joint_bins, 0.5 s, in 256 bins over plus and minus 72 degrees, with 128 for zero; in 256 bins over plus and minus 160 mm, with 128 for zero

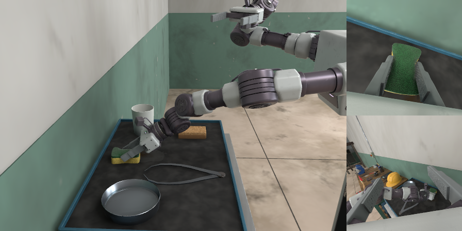R joints 93 38 -39 135 -66 -24 -50, 489 1 454, 63 77 -7, 77 -63 4, 104. L joints 88 10 -121 51 -28 -27 -42, 839 144 18, 83 8 -56, 10 -99 0, 47. Torso joints 784. Camera 614 1030 541, 5 -92 -39, -100 -5 -1

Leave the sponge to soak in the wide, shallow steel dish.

129 128 128 128 128 128 129 255 134 137 128 159 121 110 140 112 127
